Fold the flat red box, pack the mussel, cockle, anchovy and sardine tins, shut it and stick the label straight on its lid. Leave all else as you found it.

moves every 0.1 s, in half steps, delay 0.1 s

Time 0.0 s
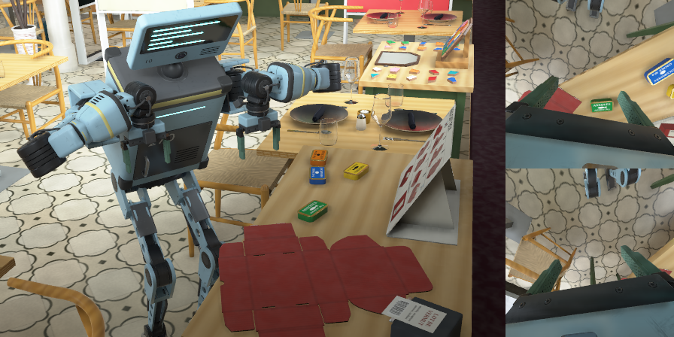C525 R418683659500600499586500551110e357655620 L499687682500600500586500550110e556644733

hold
B500499501
B501496504
B502493507
B503489511
B504485515
B505481518
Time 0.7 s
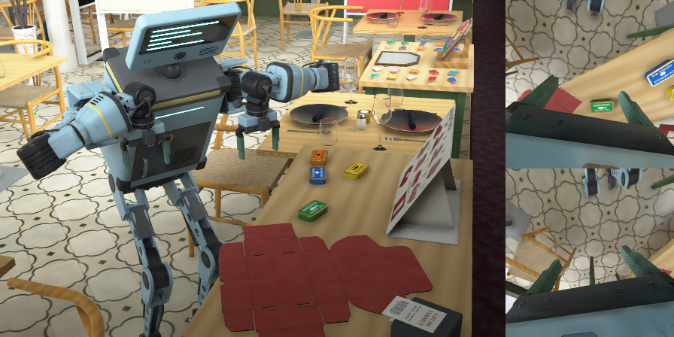C525 R418683657500600499585500553110e358655616 L498687681500600500585500552110e554644734

B506478521
B507476524
B508473527
B509470529
B510468531
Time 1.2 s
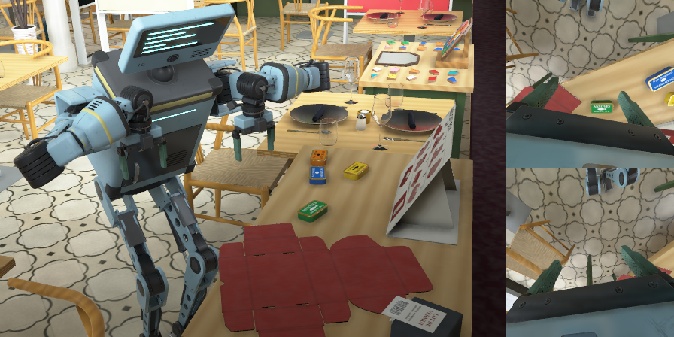C525 R417683648500600499580500560110e361655602 L495687679500600500581500559110e546644736

B510467533
B510465535
B511464536
B511463536
B511462537
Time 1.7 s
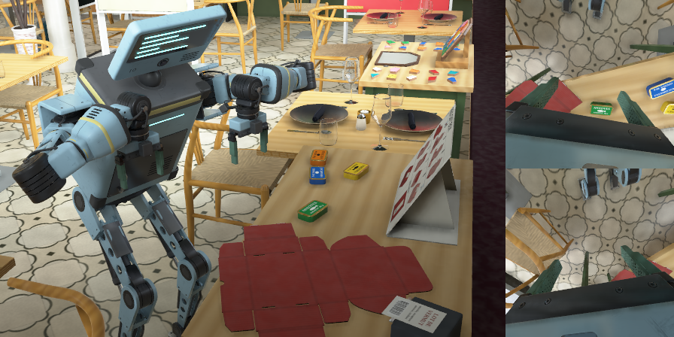C525 R417683634500600499572500570110e367655582 L491687675500600500572500569110e534644738

B511462537
B512463537
B511464536
B511465535
B510466533
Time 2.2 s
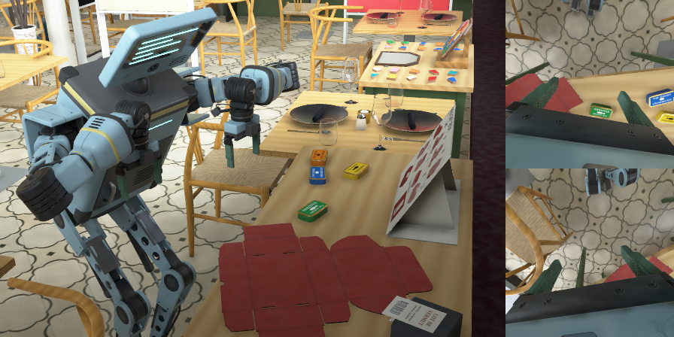C525 R420683619500600499561500579110e378655560 L487687670500600500562500579110e521644739

B509467532
B509470530
B508472528
B507475525
B507478522
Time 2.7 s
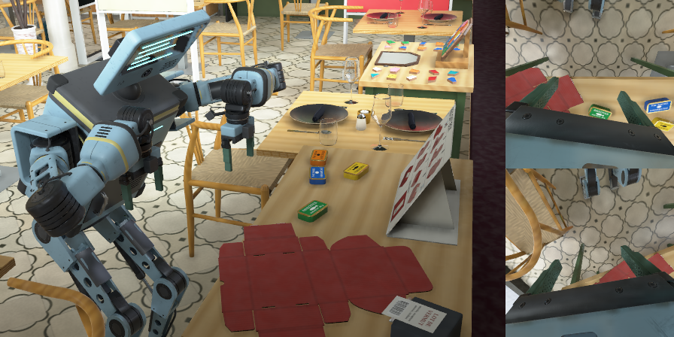C525 R424683606501600500551500586110e389655543 L484687665500600500552500585110e509644737

B506481519
B504484516
B503487512
B502491508
B501495505
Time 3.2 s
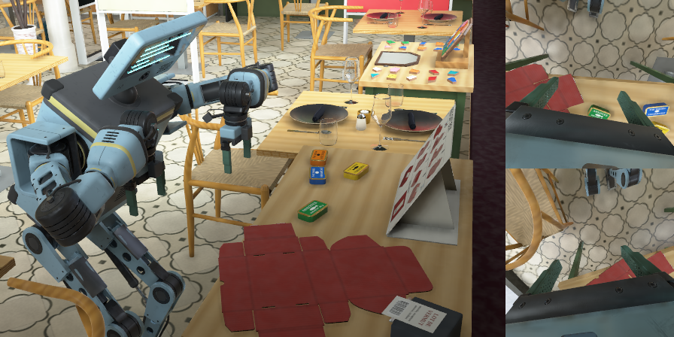C525 R427683599501600500545500589110e396655534 L483687662500600500546500589110e503644736

hold
hold
hold
hold
R521506485496488498500e494492496 L513512481500494498500
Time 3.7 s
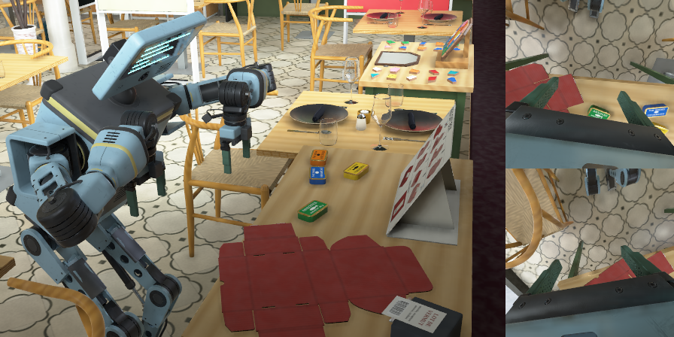C525 R427683599501600500544500590110e397655533 L482687662500600500545500589110e502644736

R547514472492472494500e490480496 L530526460500486496500
R574520454490458492500e486470497 L549542438500480494500
R593524441486446491500e494486498 L560550421498474492500
R601528437483440487500e502504502 L566554415498472490500
R601530439483440487500 L566556415498472490500
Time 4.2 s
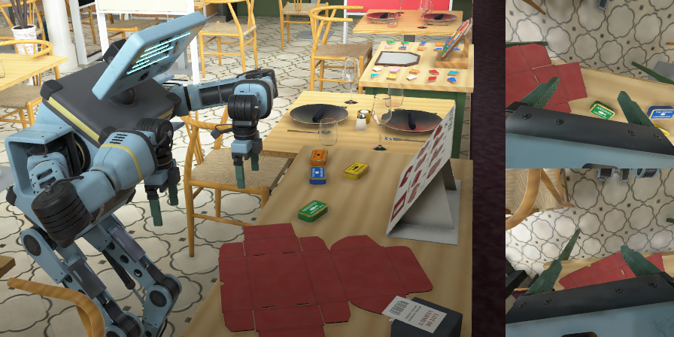C525 R442687589507600493516506599110e395651532 L492695649504600500531499595110e503647725

R603528439483440487500 L566556415497470488500
R603528439483440489500 L566558415497470488500
R603526439483440489500 L566556413498472490500
R603526441483440487500 L564552417498472490500
R603526443483440487500 L553544433498478490500
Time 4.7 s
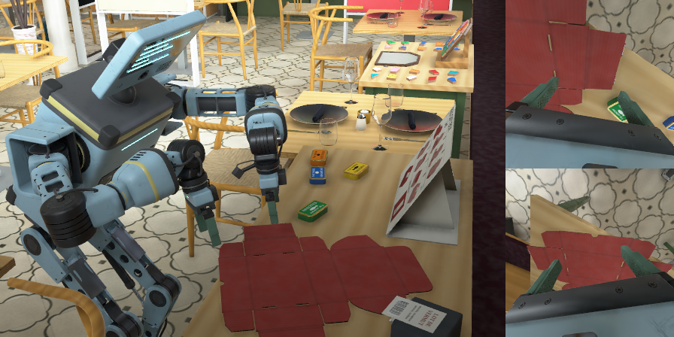C525 R470694573523596486462522590110e398656533 L510710626512599501504498600110e502654703

R603528443483440487500 L538530452498484492500
R603528445483440487500 L519514475
R603526445483440487500 L506504492498498498500
R603524445485440487500
R602526447485442489500
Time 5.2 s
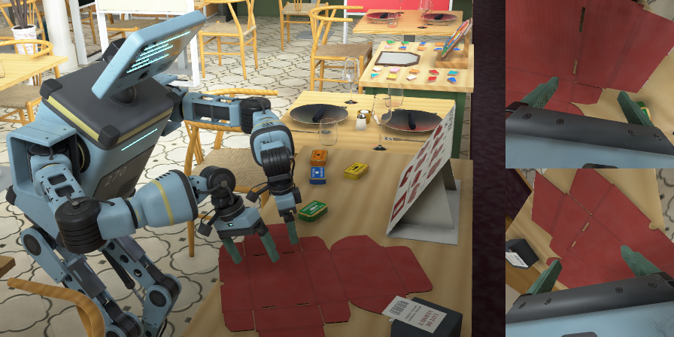C525 R498702557540591490424540551110e404662536 L518717615517598502492500600110e497658690

R596524449485446489500
R588522454485448489500
R576518460487456489500
R563516469490464490500
R541510482494476494500
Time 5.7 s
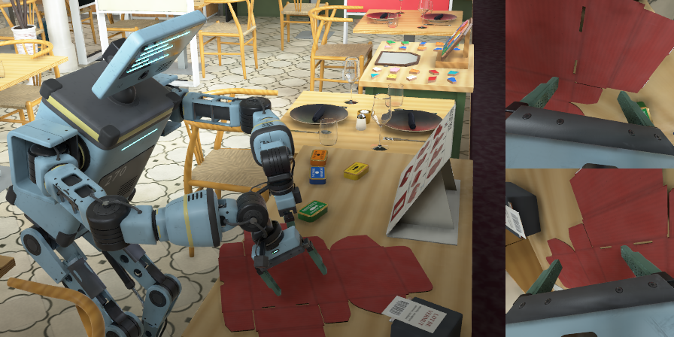C525 R523708543551586501414551503110e418666546 L519717615517598501492500600110e498658691

R518504495
R504500500
hold
hold
hold
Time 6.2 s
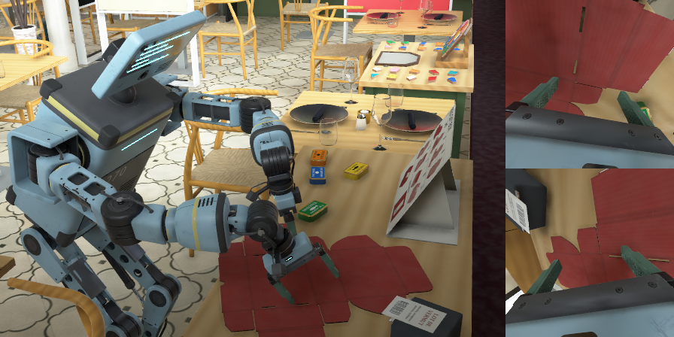C525 R528709540553585504416553493110e423666551 L518717615517598501492500600110e498658691

hold
R500500502
hold
hold
R502504500 L500506500e500494500
R504518502 L504526498
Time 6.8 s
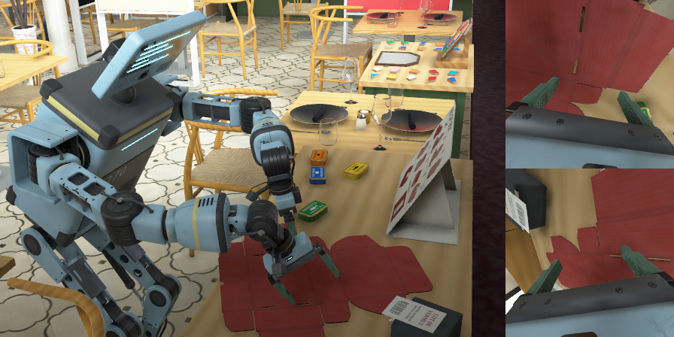C525 R528709541553585504416553493110e423667551 L518717615517598501492500600110e498658691

R506532502 L506544496
R506536500 L504546496
R502532500e502508502 L504536498
R500522500 L500524500
R498514498 L500514502
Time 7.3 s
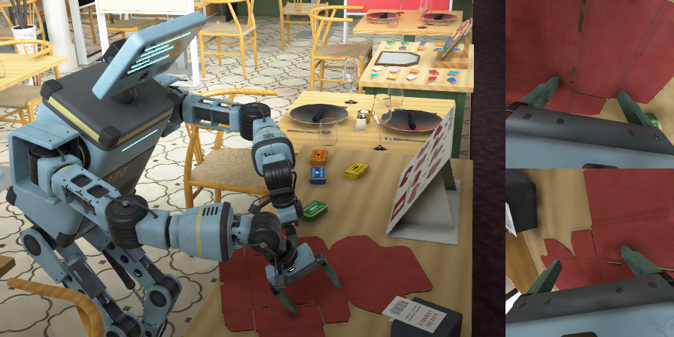C525 R529717541553585505415553493110e425669553 L519728614517598502492500600110e497663689

L500508500
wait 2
R500514500 L500514500
R498520500 L500520502
R488520503500504500500 L496522506500502502500
R474520507502508502500 L493522512500506502500
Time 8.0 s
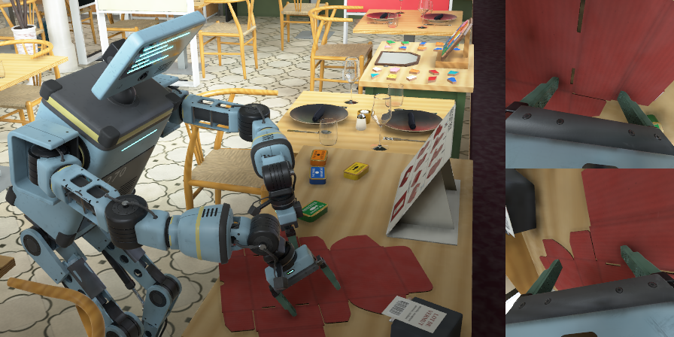C525 R529718541553584504416554493109e425670553 L519728614518598501492500600110e497664689

R455520514502510502500 L485522519502512502500
R439520521502514502500 L481522525502516500500
R431522525504516502500 L479522529500516502500e514502535
R431522525504516504500 L479522529500516502500
R433522525502516504500 L479522527500516502500
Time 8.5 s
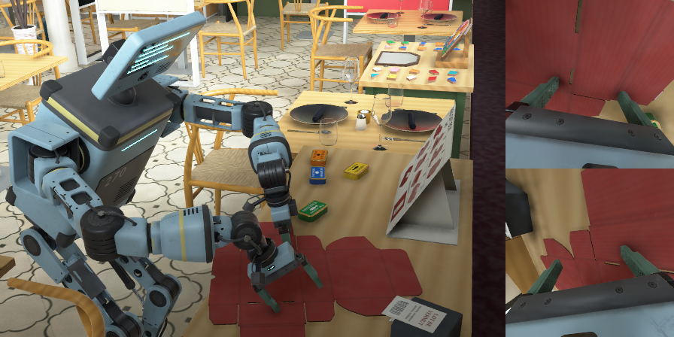C525 R518717544555584498416555501108e411671542 L516728618518598499503500600109e499663695

R433522525502516504500e451500472 L477522527500516502500
R431522527504516504500e451500474 L477522527502514504500
R431522527504518502500e453504478 L477522525502514504500
R431522527502518502500 L477522523502516502500
R431522527502516504500 L475522523502516502500
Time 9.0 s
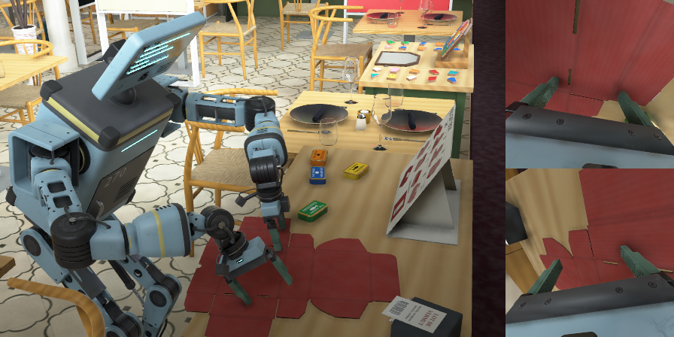C525 R501718550554584490417554514108e398670534 L511728624518598497517500598110e501662702

R429522529504516504500 L473522523502516504500
R431522529504516504500 L473524523502514504500
R447522523502512504500 L479522519502510504500
R463520518502508504500 L485522515502508504500
R476520509 L490522510
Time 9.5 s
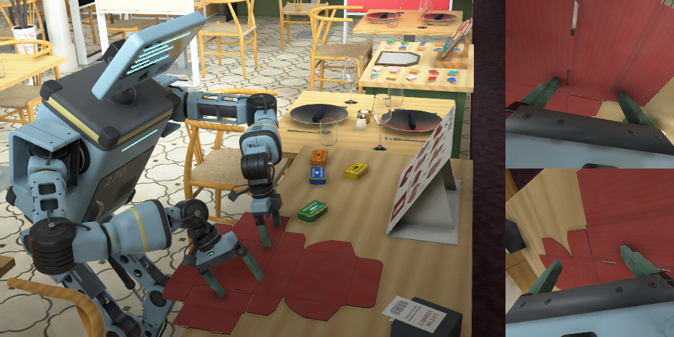C525 R485718556552584483420554525108e388670531 L506728628518598494531500595110e503662708

R488520505502502502500
hold
hold
R494492502502500506500 L496524506
R488468509504500510500 L496526506
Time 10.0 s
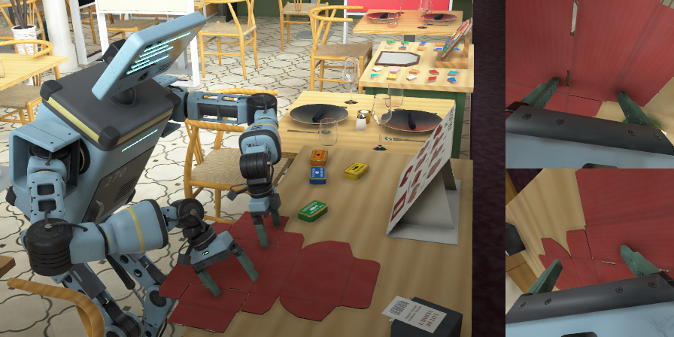C525 R483718557551584483420554527108e387671530 L505728629518598493533500594110e503662708

R468460534505500514500e506472498 L496528506
R443470563505500518500e504476498
R426490582505502518500e502488498
R418506588507502518500
R414514590507500518500
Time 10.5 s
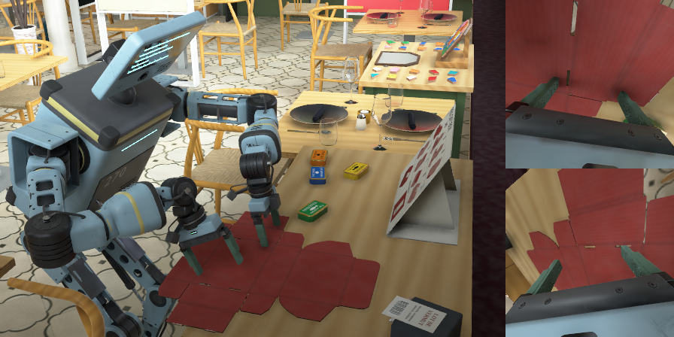C525 R470711569540591486414542529110e388666530 L505728629518598493533500594110e503662708

R418516590507500516500
R430532586505500512500
R446550575500500504500e531528513
R476558547498500494500
R505552520495500486500
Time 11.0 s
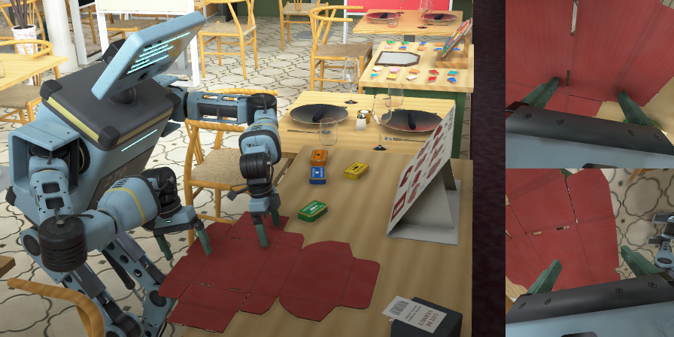C525 R450719592530595489410532531110e394671533 L505728629518598493533500594110e503662708

R524526501495498482500
R534498492495500482500
R529480489495500486500
R520468493498500492500
R518458493500500498500
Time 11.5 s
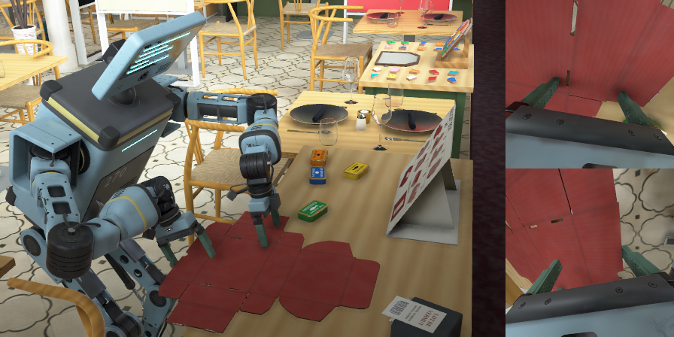C525 R455724594543589485416545529110e395675534 L505728629518598493533500594110e503662708

R524452493500500502500
R532452490502500502500
R540454490502502502500
R549460486
R559468483
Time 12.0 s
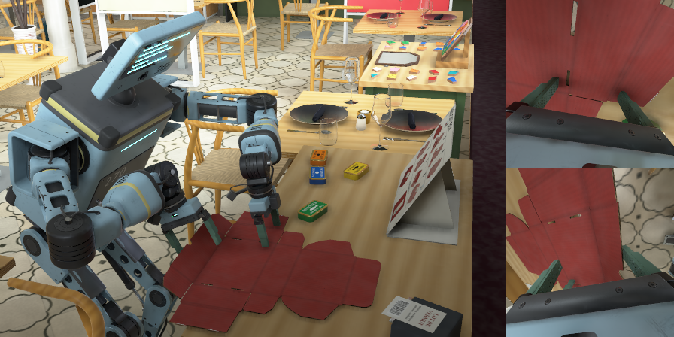C525 R460712592541590486414543529110e398668534 L505728629518598494531500595110e503662708

R565482477e520482509
R569496477502500502500
R569514477502500504500
R563532477502500506500
R551544481502500506500
